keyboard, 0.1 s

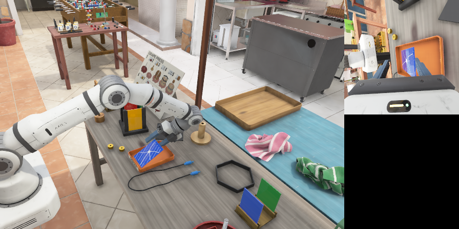R -55 726 872, -76 65 -6, 59 72 36, 70. Camera 810, 2 55 84, 100 -4 0

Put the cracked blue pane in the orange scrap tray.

> z35
